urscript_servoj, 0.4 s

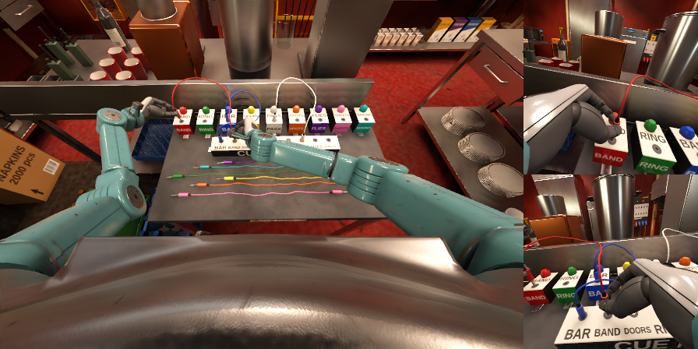R joints 49 6 -80 73 -7 -45 128, 545 104 100, 28 68 -68, 94 -33 6, 3, tips 15 34 124, 16 58 126, 7 45 66. L joints 35 13 22 58 49 -53 1, 633 344 120, 36 -69 -63, -90 -44 -4, 2, tips 15 -35 124, 16 -60 125, 7 -45 65. Torso joints 454. Base. Head 0 62. Camera 92 0 612, 47 0 -88, 0 -100 0
servoj([0.8587, 0.1116, -1.3885, 1.2812, -0.1238, -0.7896, 2.2288]) # right
rq_move(248) # right
set_thumb([0.015, 0.034, 0.124]) # right
set_index([0.016, 0.058, 0.126]) # right
set_middle([0.007, 0.045, 0.066]) # right
servoj([0.6057, 0.2348, 0.3817, 1.0074, 0.8633, -0.9213, 0.0112]) # left
rq_move(249) # left
set_thumb([0.015, -0.035, 0.124]) # left
set_index([0.016, -0.060, 0.125]) # left
set_middle([0.007, -0.045, 0.065]) # left
set_torso([0.454])
set_base([0.000, 0.000, 0.0000])
set_head([-0.0012, 1.0837])

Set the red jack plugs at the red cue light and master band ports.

servoj([0.8538, 0.1079, -1.3877, 1.2696, -0.1309, -0.7814, 2.2319]) # right
rq_move(255) # right
set_thumb([0.016, 0.039, 0.123]) # right
set_index([0.017, 0.053, 0.124]) # right
set_middle([0.007, 0.045, 0.065]) # right
servoj([0.6075, 0.2345, 0.3832, 0.9945, 0.8682, -0.9145, -0.0010]) # left
rq_move(255) # left
set_thumb([0.015, -0.039, 0.122]) # left
set_index([0.016, -0.056, 0.124]) # left
set_head([-0.0012, 1.0809])
